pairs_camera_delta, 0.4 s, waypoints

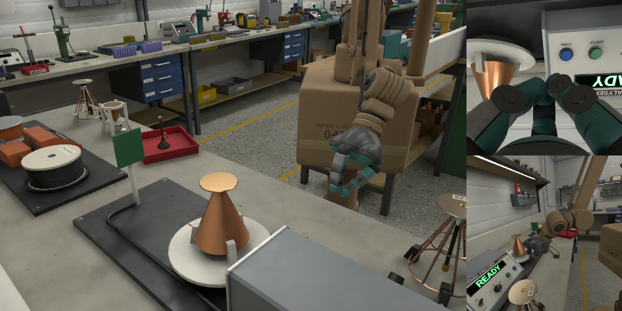R 216 59 723, -45 89 -4, 25 8 -96, 2, tips 0 -8 117, 11 6 121, -11 6 121. Camera 1491, -4 -90 -44

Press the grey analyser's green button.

position x=+33 y=+52 z=-61 rotation rx=-2.4 ry=-5.6 rz=+1.4 grip=-2 thumb thumb_x=+0 thumb_y=+1 thumb_z=-1 index index_x=-2 index_y=-1 index_z=-1 middle middle_x=+2 middle_y=-1 middle_z=-1
